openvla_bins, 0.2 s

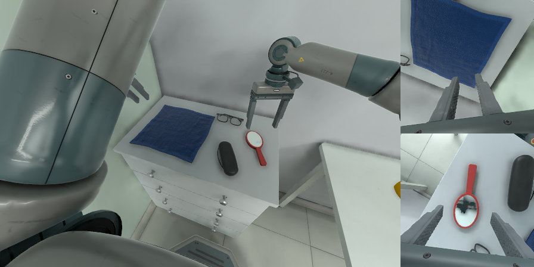R 244 -35 586, 0 79 62, -100 3 -3, 97. L -232 -141 579, 26 37 89, -95 25 17, 33. Base. Camera 1353, 0 -68 -73

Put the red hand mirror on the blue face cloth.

128 128 130 128 128 128 193 128 127 130 128 128 128 66 128 127 128
